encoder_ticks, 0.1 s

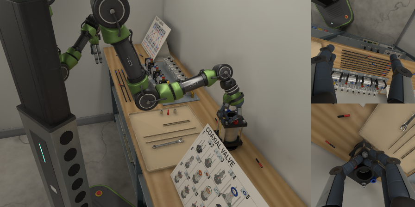R joints 36 12 95 -27 -79 -136, 456 -553 1050, -1 2 -100, -15 99 2, 8, tips 0 -9 146, 12 23 151, -12 8 146. L joints 7 -6 131 -34 -99 -135, 414 320 1136, 0 0 -100, 42 91 0, 126, tips 0 75 145, 12 -74 147, -12 -74 147. Torso joints 830. Base. Camera -518 -900 1780, 65 52 -55, 63 -78 1
2459,2182,3131,1739,1153,495,8,0,-9,146,12,23,151,-12,8,146,2125,1984,3533,1666,920,513,126,0,75,145,12,-74,147,-12,-74,147,830,0,0,2048

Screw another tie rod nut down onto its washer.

2460,2165,3133,1759,1201,456,1,0,-9,146,12,9,147,-12,9,147,2124,1985,3532,1666,920,513,126,0,75,145,12,-74,147,-12,-74,147,830,0,0,2048
